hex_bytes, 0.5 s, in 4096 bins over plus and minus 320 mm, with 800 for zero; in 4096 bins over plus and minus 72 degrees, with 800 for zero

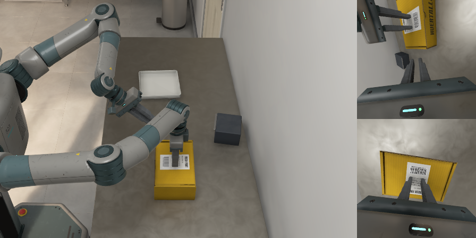R 37 1220 1042, 1 100 0, -2 0 100, 30. L -57 1152 1186, 71 70 1, -70 71 -1, 15. Base. Camera 1316, 3 69 72, 100 -4 0

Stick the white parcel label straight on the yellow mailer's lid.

8EC7FF7ED800800800C478038007FF800800800E19800800800
